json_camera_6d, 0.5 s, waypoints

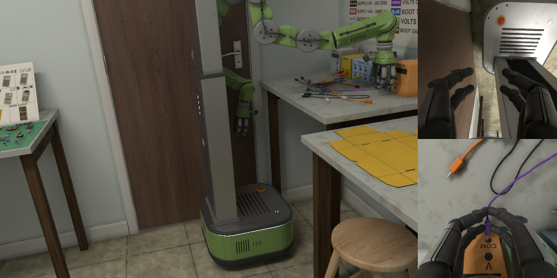R 725 -224 1553, 10 93 35, -19 -32 93, 0, tips 18 -3 146, 18 6 146, -18 10 145, -18 -11 145. L 169 -38 2077, -14 94 30, 19 33 -93, 50, tips 18 33 146, 18 -33 146, -18 -33 146, -18 33 146. Base. Camera 1305, -10 -93 -35
{"right": {"position": [0.725, -0.224, 1.553], "rotation": [-0.976, 0.159, -0.148, -0.193, -0.325, 0.926], "gripper": 0.000, "thumb": [0.018, -0.003, 0.146], "index": [0.018, 0.006, 0.146], "middle": [-0.018, 0.010, 0.145], "ring": [-0.018, -0.011, 0.145]}, "left": {"position": [0.169, -0.038, 2.077], "rotation": [0.972, 0.074, 0.223, 0.188, 0.326, -0.926], "gripper": 0.050, "thumb": [0.018, 0.033, 0.146], "index": [0.018, -0.033, 0.146], "middle": [-0.018, -0.033, 0.146], "ring": [-0.018, 0.033, 0.146]}, "base": [0.000, 0.000, 0.000]}

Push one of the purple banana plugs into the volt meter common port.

{"right": {"position": [0.732, -0.218, 1.557], "rotation": [-0.970, 0.173, -0.170, -0.218, -0.316, 0.923], "gripper": 0.000, "thumb": [0.018, 0.025, 0.127], "index": [0.018, -0.034, 0.116], "middle": [-0.018, -0.029, 0.119], "ring": [-0.018, 0.027, 0.120]}, "left": {"position": [0.169, -0.038, 2.077], "rotation": [0.972, 0.074, 0.223, 0.188, 0.326, -0.927], "gripper": 0.050, "thumb": [0.018, 0.033, 0.146], "index": [0.018, -0.033, 0.147], "middle": [-0.018, -0.033, 0.147], "ring": [-0.018, 0.033, 0.147]}, "base": [0.000, 0.000, 0.000]}
